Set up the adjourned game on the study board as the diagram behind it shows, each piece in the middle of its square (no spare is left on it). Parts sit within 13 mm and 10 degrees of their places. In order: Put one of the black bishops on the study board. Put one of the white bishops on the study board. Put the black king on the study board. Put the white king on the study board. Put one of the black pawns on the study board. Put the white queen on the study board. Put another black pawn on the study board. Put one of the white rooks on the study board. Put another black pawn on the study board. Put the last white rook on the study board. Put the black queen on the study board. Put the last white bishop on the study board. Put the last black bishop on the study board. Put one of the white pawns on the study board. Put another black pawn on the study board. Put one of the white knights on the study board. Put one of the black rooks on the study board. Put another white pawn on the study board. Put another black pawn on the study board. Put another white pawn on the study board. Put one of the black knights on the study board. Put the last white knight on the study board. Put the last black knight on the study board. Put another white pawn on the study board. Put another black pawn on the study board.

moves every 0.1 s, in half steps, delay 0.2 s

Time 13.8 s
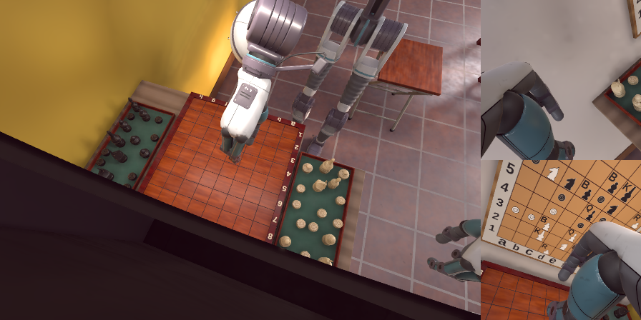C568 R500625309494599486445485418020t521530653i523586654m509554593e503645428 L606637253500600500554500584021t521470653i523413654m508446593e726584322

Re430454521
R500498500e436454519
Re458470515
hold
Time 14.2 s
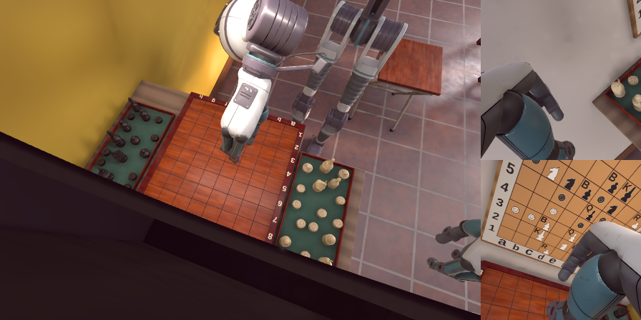C568 R500625309494599486445485418020t521530653i523586654m509554593e489636432 L607637253500600500554500584021t521470653i523413654m508446593e726584322

hold
hold
hold
hold
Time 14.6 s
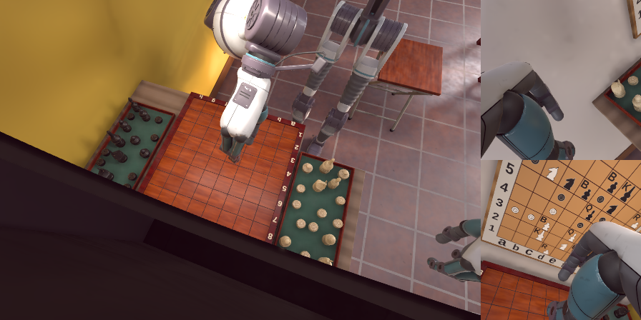C568 R500625310495599486445486418020t521530653i523586654m509554593e487635432 L607637253500600500554500584021t521470653i523413654m508446593e726584322

R490496511497498501500 L497502509
R481490523493498502500 L490506522500498500500
R466484541489496502500 L484508537500496500500
R455480552486496503500 L478510549500494500500
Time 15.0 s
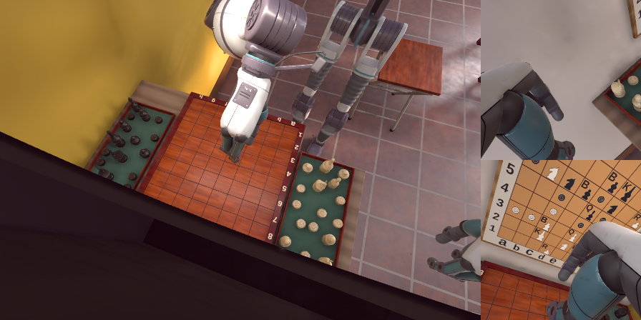C568 R498624311494599484446484417020t521530653i523586654m509554593e486635435 L606638254500600500554500584021t521470653i523413654m508446593e726585322

R442476566483494505500 L474512559500492500500
R436474575482494504500e463490619 L469516567500492500500
R432472580480494503500 L468518571500492500500
R432470580480492503500 L467518573501492498500
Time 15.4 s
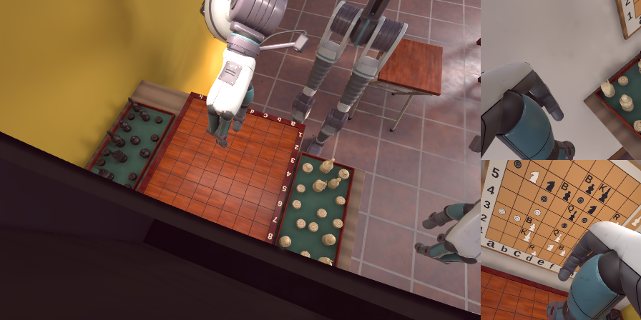C568 R488619323492596473450473418020t521530653i523586654m509554593e480635454 L601640265500600500550500587021t521470653i523413654m508446593e725588323

R432472580480492503500 L467520573501492498500
R431472579480494503500 L467518573500492500500
R431474579480494501500 L467518573500492500500e472532494
R431472579480494501500 L468516571500492500500e467532492
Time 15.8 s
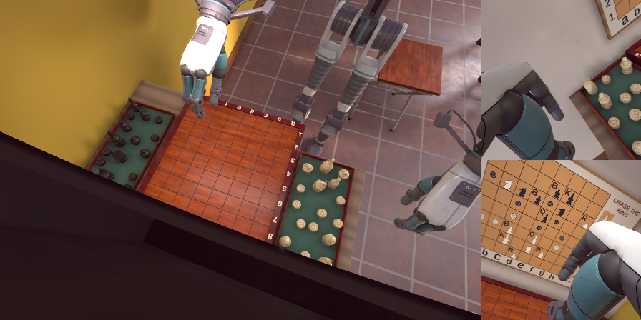C568 R476614337492592461454462420020t521530653i523586654m509554593e475630481 L595644278500600500545500589021t521470653i523413654m508446593e721594322

R431472579480494503500 L468518571501492498500
R431472579478496503500 L468518571501492498500
R434474576480496501500 L468518569501492498500
R438476571481496499500 L470518566501492498500
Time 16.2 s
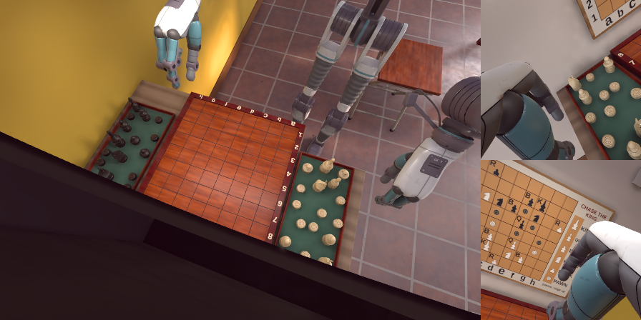C568 R460607354492584446459448425020t521530653i523586654m509554593e475621508 L588647295500600500539501592021t521470653i523413654m508446593e714602321

R444480560483496500500 L473514556498494499500
R452484550487498502500 L478512547500496500500
R465488538491498501500 L485510535501496498500
R475492527494500500500 L489506524
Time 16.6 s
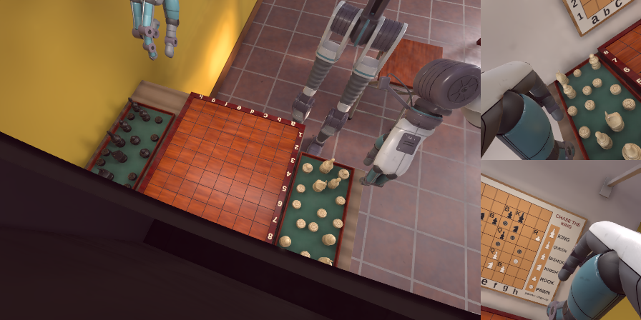C568 R450602365493578437461440430020t521530653i523586654m509554593e479613526 L583650305500600499536501593021t521470653i523413654m508446593e707610322

R486496514496500501500 L493504512
L499502504500500500500
hold
hold
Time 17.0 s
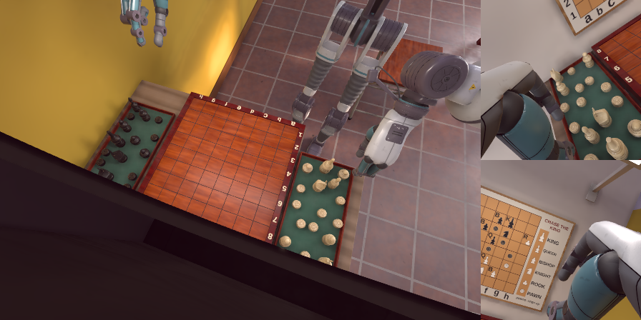C568 R446600370493575434462437432020t521530653i523586654m509554593e481611530 L581651310500600499534501594021t521470653i523413654m508446593e704613322

hold
R496512505504502499500
R488524510509504499500
R481536517515508499500
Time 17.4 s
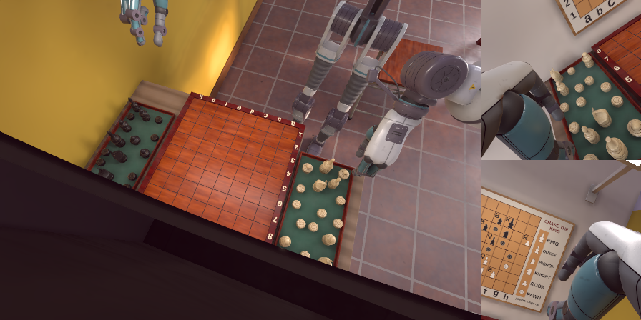C568 R446601370493575435461438432020t521530653i523586654m509554593e481611530 L581651310500600499534501594021t521470653i523413654m508446593e704613322

R475546521519510501500
R470558525523512500500
R464568529527514497500
R460572532529516496500
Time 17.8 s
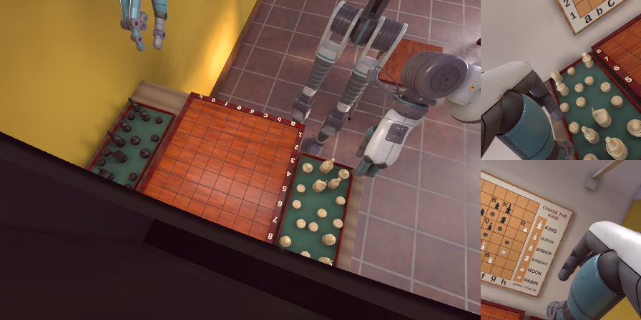C568 R441610374490583445457446428020t521530653i523586654m509554593e481611531 L581651310500600499534501594021t521470653i523413654m508446593e704613322

R460574532529516496500
R461574530529516496500
R461574530530518494500
R461570530528518493500
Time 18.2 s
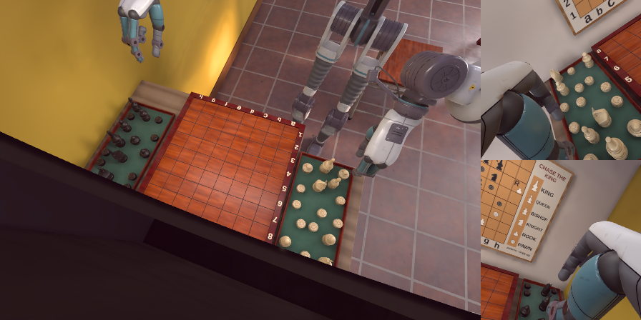C568 R434624381488591461449460424020t521530653i523586654m509554593e480608531 L581651310500600499534501594021t521470653i523413654m508446593e704613322

R464566529525516494500
R468558524523514496500
R473548520519512494500
R479534516515510495500
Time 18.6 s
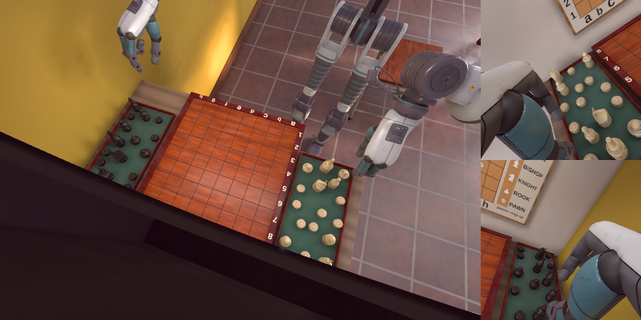C568 R426638388489597480438477425020t521530653i523586654m509554593e477606529 L581651310500600499534501594021t521470653i523413654m508446593e704613322

R487526512512506496500
R493514506507504498500
R497504501
hold
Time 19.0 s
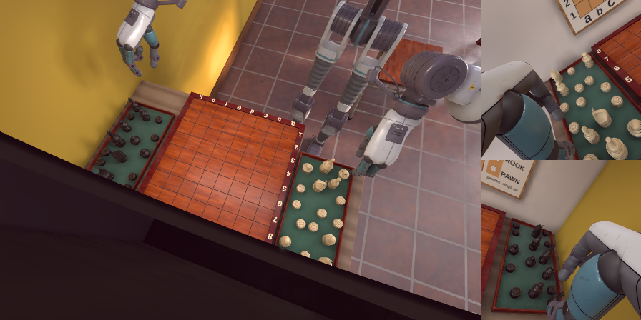C568 R423645391491599490433487427020t521530653i523586654m509554593e475605527 L581651310500600499534501594021t521470653i523413654m508446593e704613322

hold
hold
R491514490500498500500t500503500i500498500
R480528478503496497500t500504500i500497500
R465548462507492494500t500504500
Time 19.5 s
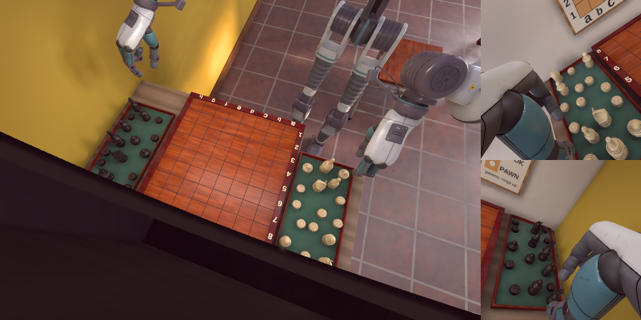C568 R423645391491599490433487427020t521530653i523586654m509554593e474605526 L581651310500600499534501594021t521470653i523413654m508446593e704613322

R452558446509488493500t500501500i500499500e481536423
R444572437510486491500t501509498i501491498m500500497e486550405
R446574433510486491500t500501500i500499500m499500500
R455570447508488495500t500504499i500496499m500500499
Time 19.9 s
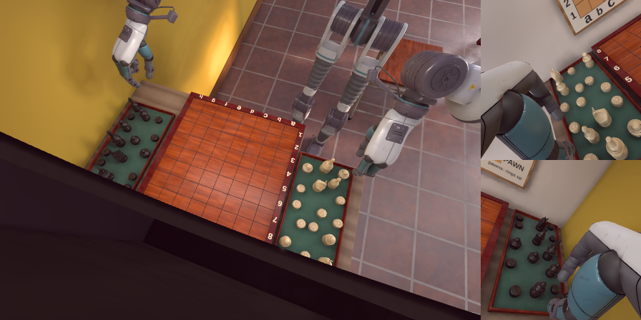C568 R414657381497600496438495422014t521534653i523582654m509554593e470611512 L581651310500600499534501594021t521470653i523413654m508446593e704612322

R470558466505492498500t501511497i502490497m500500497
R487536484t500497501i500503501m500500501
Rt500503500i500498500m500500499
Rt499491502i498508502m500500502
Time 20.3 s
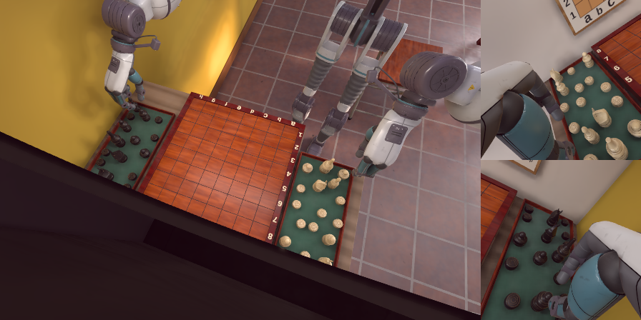C568 R407668374501600500443501418002t522542651i524575652m509554590e469617499 L581652309500600499534500594021t521470653i523413654m508446593e704612322

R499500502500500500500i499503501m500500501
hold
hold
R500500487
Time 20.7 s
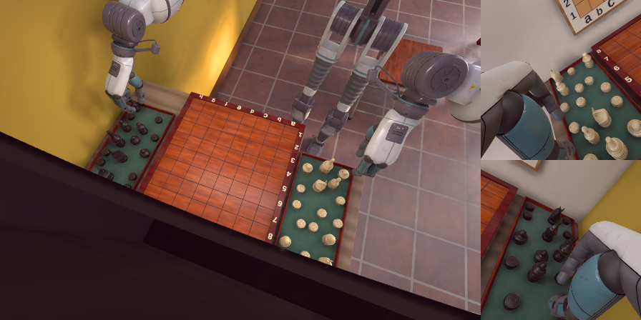C568 R407669374500600500443500418012t521535653i523581654m509554592e469617499 L581651310500600499534501594021t521470653i523413654m508446593e704612322

R501500473
R500500449
R499500434
R500502436
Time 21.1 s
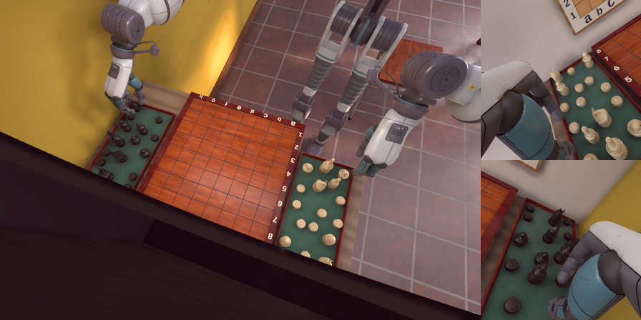C568 R407669369501600500443500418014t521534653i523582655m509554593e469619494 L581651310500600499534501594021t521470653i523413654m508446593e704612322

R501500456
R501500481
hold
hold
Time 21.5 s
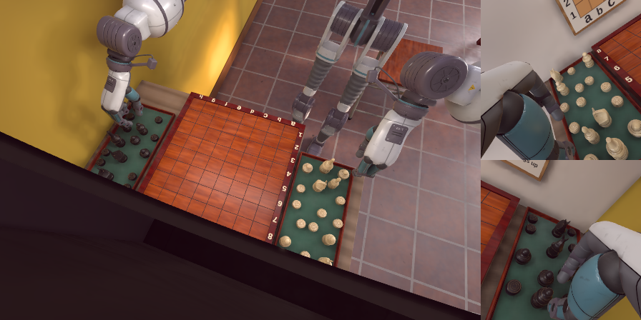C568 R407669359501600500443501418014t521534653i523582655m509554593e469622484 L581652309500600499534500594021t521470653i523413654m508446593e704612322

R500500500
hold
hold
R499514497
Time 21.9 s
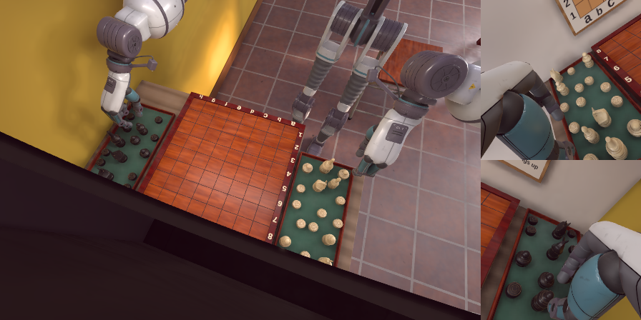C568 R407669359500600500443500418014t521534653i523582655m509554593e469622484 L581651310500600499534501594021t521470653i523413654m508446593e704612322

R499528497
R501538498
R500534500
R500526500
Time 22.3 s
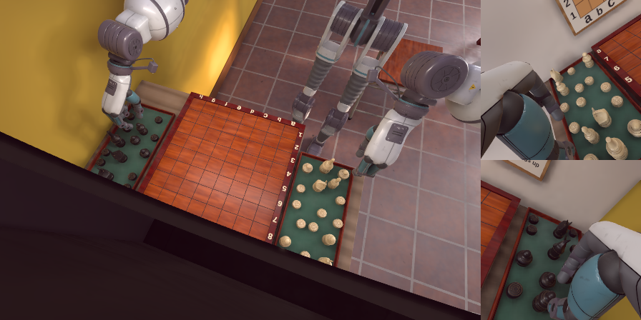C568 R407673359501600500443501418014t521534653i523582655m509554593e470623483 L581652310500600499534501594021t521470653i523413654m508446593e704612322

R500518500
R500508500
hold
hold
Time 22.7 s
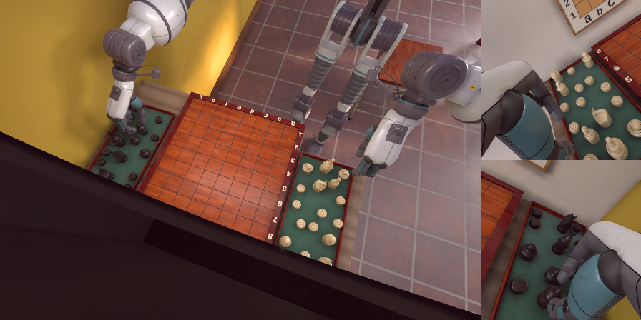C568 R407678359500600500443500418014t521534653i523582655m509554593e471625483 L581651310500600499534501594021t521470653i523413654m508446593e704612322

R500500500500498500500t500501500i500498500 L498502495t500499500
R500500500500496500500t500504500i500495500 L494506487t500496500i500503500
L491508473
Rt500504500i501495500 L487512459500502500500i500503500e495492492
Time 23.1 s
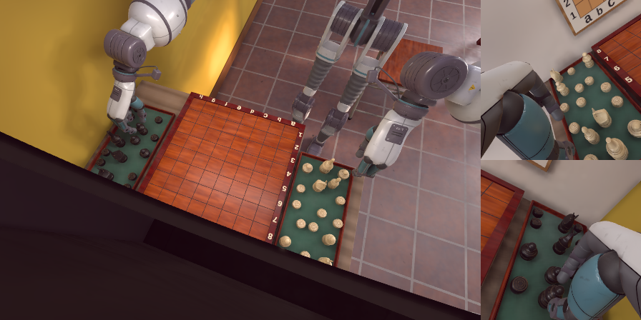C568 R407678359500600500444500417012t521535653i523580655m509554593e471624483 L580652309500600499534501594019t521469653i523414654m508446593e704612322

Rt500503500i501495500 L484514445t500499500i500501500e493490489
Rt500503500i501495500 L481518436500504500500t500497499i500503499m500500497
R500500500t500503500i500495500 L477520430t500499500i500502500m501500500
Rt500503500i500495500 L476520425499504502500t500499500i500501500m501500500
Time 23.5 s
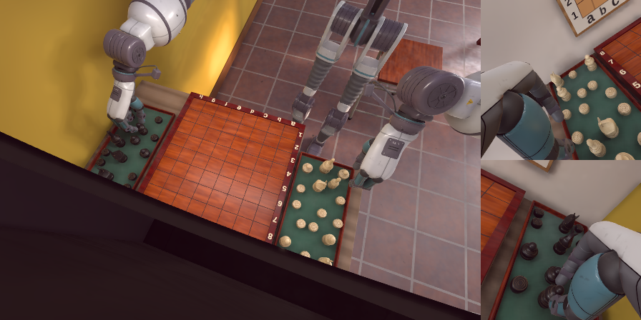C568 R407678359500600500444500417004t521539653i524574655m509554593e471624483 L577655299501600500536500593015t521466653i523416654m508446592e702611320

Rt500501500i500497500 L476520425499504502500t500498500i500502500m500500498
Rt500502500i500497499m500500499 L476520425497504501500t500501501i500499501m499500501e481496489
Rt501504499i501496498m500500496 L476522425t500499500i499500500m499500501
R500500500t500506499i501494498 L476522425497504501500t500497499i500503499m500500499
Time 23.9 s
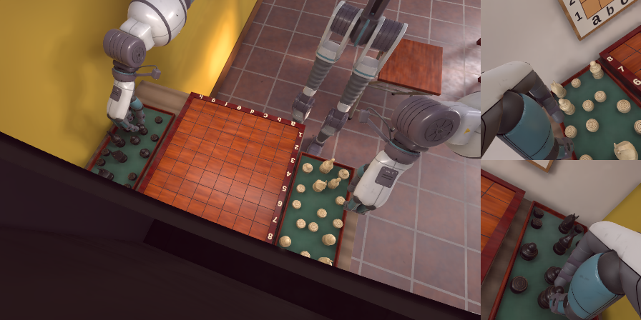C568 R407678359500600500444500417002t521540653i524571655m509554592e471624483 L572659284500600500538500592012t521465653i523418654m509446591e698611318

R503490499m500500496 L477522428t500501500i500501500m500500501
R506474496m500500496 L479518430499504502500
R517462487t501505499m500500496 L482518440
R532460478m500500496 L486516450498502499500
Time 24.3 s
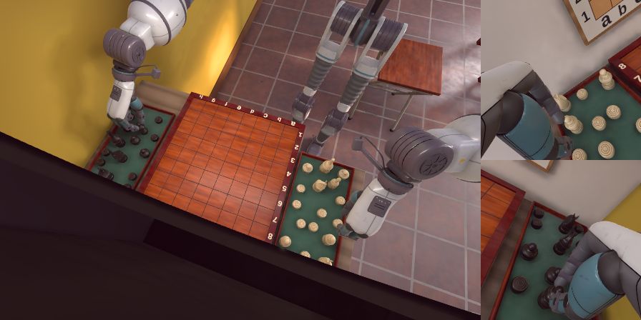C568 R407676358500600500444500417001t521541653i524571655m509554587e470624483 L568663269500600500540500591012t521465653i523419655m508446592e692612316

R554464464 L488514468
R568468453 L492510480
R583474443 L497506490499500502500
R591480437 Le503494497
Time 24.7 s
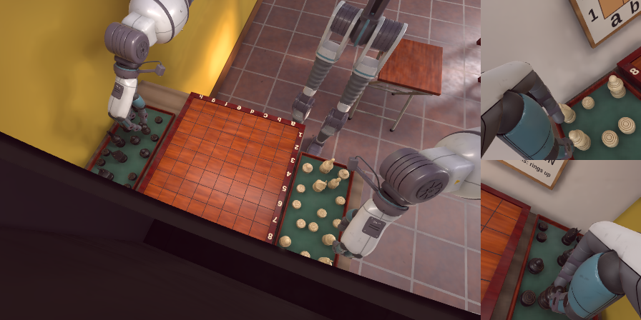C568 R419668351500600500444500417001t521541653i524571655m509554584e471625480 L565666261501600499541500591014t521466653i523418655m508446593e688613315

R596488435
R596490435
R594494434
R594496434
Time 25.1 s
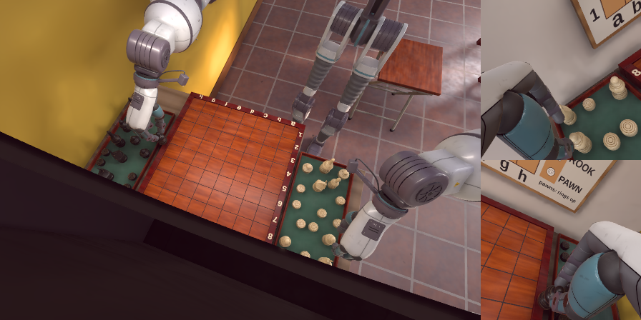C568 R435665339500600500444500417001t521541653i524571655m509554584e474630471 L565666261500600499541501591014t521466653i523418655m508446593e688612315

R594500434500502500500
R594498434
R596502435
R594502434e530520434
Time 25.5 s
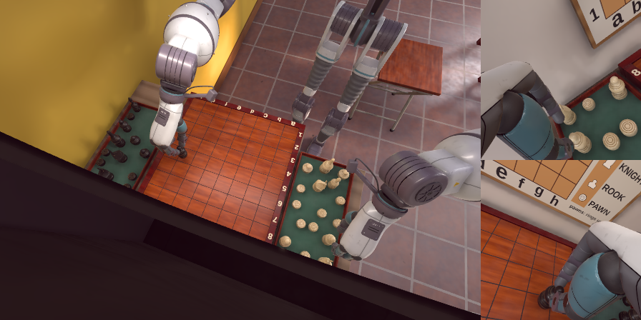C568 R457665324500600500443500418001t521541653i524571655m509554584e480636459 L565666261500600499541501591014t521466653i523418655m508446593e688612315

R594502434e532518435
R590504439e534516436
R579504448
R562504459
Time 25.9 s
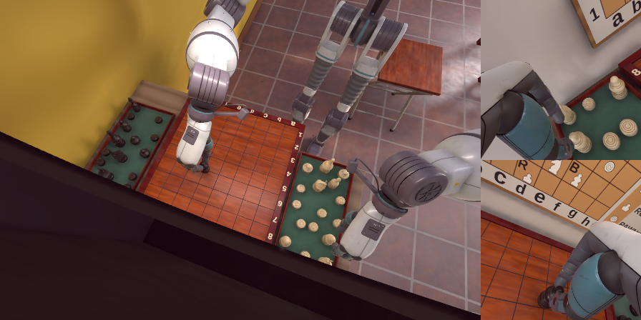C568 R473665313500600500443500418001t521541653i524571655m509554584e487640446 L565666261500600499541501591014t521466653i523418655m508446593e688612315

R543504471
R526502482
R509500493
R503500497
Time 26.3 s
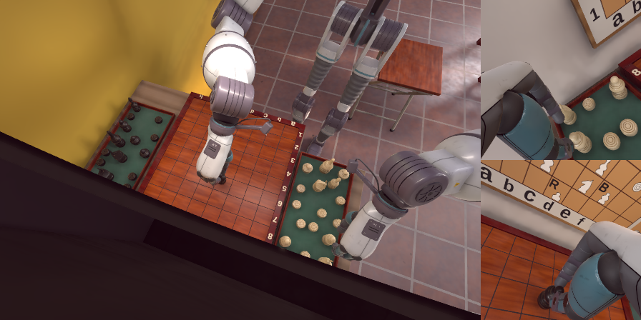C568 R483666306500600500443500418001t521541653i524571655m509554584e492642439 L565666261500600499541501591014t521466653i523418655m508446593e688612315

R500500500
hold
hold
R501510498 L502518501
R503520499 L502534501500502500500
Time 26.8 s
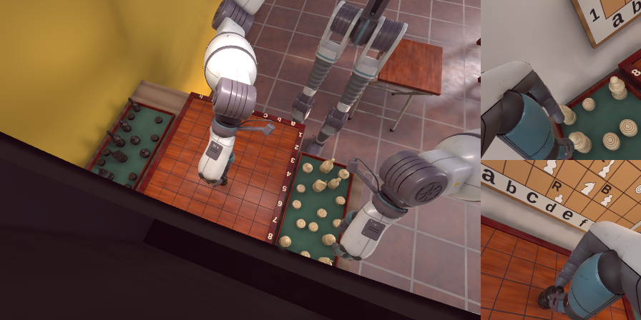C568 R483666306500600500444500417001t521541653i524571655m509554584e492642439 L565666261500600499541501591014t521466653i523418655m508446593e688612315

R503526499 L502548501
R501522498 L499542497
R500516500 L498532499
R499512502 L500522500
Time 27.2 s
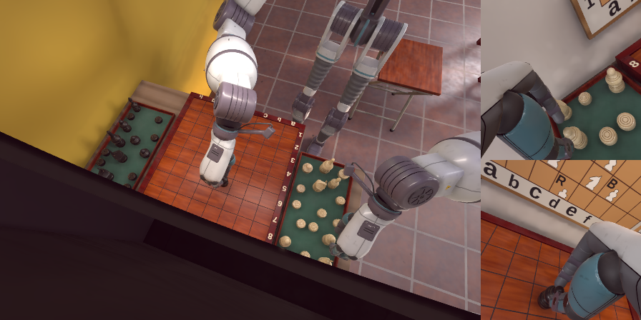C568 R484670306500600500444500417001t521541653i524571655m509554584e493643439 L566674261500600499542501591014t521466653i523418655m508446593e688615317

hold
L500502500
hold
R500502500
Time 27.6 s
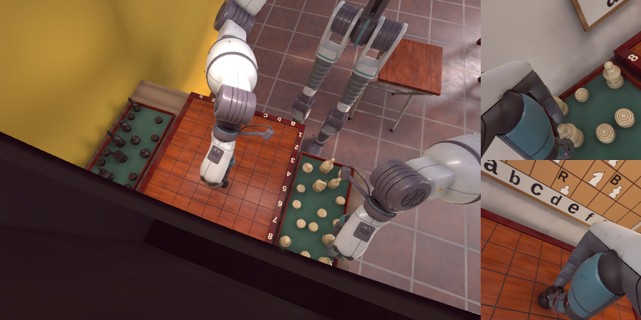C568 R483672306500600500444500417001t521541653i524571655m509554584e493643440 L566677261500600499542501591014t521466653i523418655m508446593e688616317

hold
R500500500500502500500t500503499i500498499 Lt500497500i500504500
R500500500500504500500t501500500i500501500 L500500500500502500500t500495500i500505500
Rt500499500 Li500505500
L500500500500502500500t500496500i501505500
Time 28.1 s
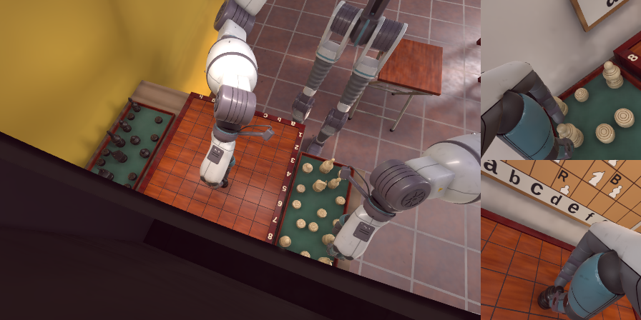C568 R484672306500600500442500418002t521541653i524572655m509554584e494643440 L566677261500600499542501591010t521464653i523421655m508446593e688616317

Rt500499500i500501500 Lt500496500i501505500
Rt500498500 Lt500496500i501505500
Rt500494500i499506500m500500501 Lt500496500i501505500
Rt500492500i499510500m500499504 Lt500501500i500502500
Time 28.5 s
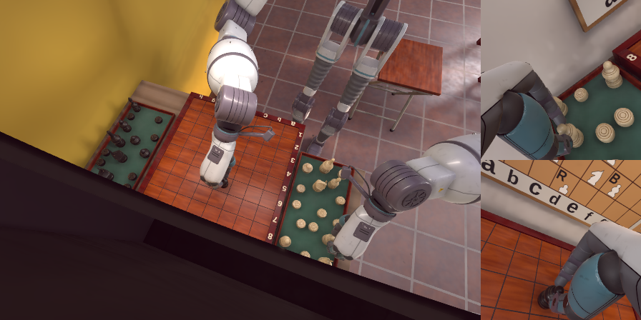C568 R483672306500600500442500419004t521539653i524573655m509554584e494643439 L566677261500600499543501590003t521459653i524426655m508446593e688616317

R500496500t500495500i499508500m500500507 Lt500497499i500504499m500500499
R500490500t500499500i499505500m500500506 Lt500496498i500505498m500501496
R500480500m500500503 Lt501493498i501505498
R497470501m500500503 Lm500500496
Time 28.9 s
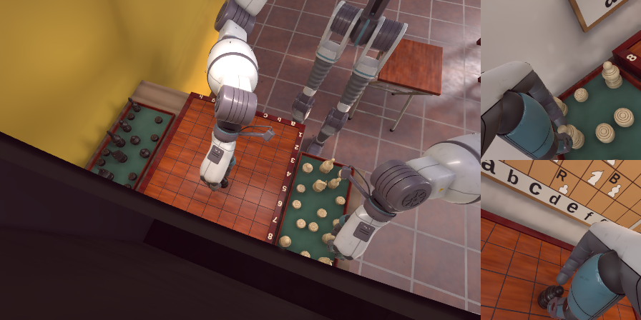C568 R484671306500600500442500418014t521533653i523582655m509554590e494643439 L566677261500600499543501590001t521459653i524428655m508446592e688616317

R487466506 L500492500t501495499m500500496
R472466511500502500500 L499480502m500500496
R452470521 L491468512m500500496
R432474528500504500500e466478524 L482462525
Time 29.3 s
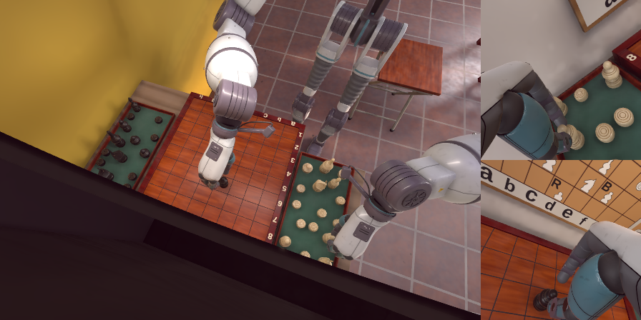C568 R481665307500600500442500419014t521534653i523582655m509554592e492642439 L566675261500600499543501590000t521458653i525428655m508446586e688615317

R414480537500504500500e460476534 L467462543m500499498
R401486543500504500500e460476539 L455466560500502500500e471502492
R394492544501506498500e463476542 L445474576e460510494
R394494546500506500500 L437478584501502498500e449516499
